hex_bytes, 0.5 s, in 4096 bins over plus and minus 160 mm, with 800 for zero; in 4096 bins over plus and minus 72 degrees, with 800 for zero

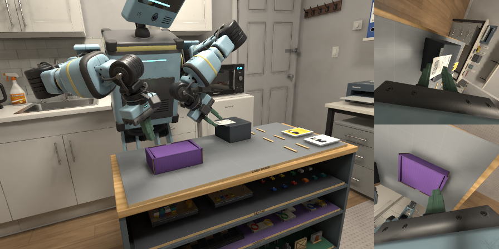R -124 213 634, 15 96 26, -52 30 -80, 0. L 111 245 884, 69 67 30, 61 -75 27, 26. Base. Camera 343, -2 28 96, 100 5 0

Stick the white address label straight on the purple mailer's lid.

800800800800800800FFF80080281080180480AFFF800800800
